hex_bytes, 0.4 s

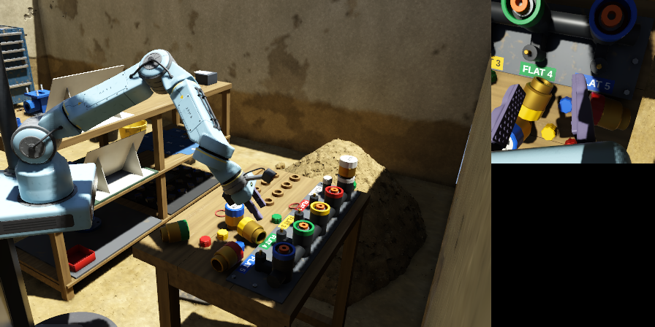R 45 527 867, 58 81 -8, -16 1 -99, 53. Base. Camera 674, 1 41 91, 100 -3 0

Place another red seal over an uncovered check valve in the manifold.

50B47B6768A994C749451800800800
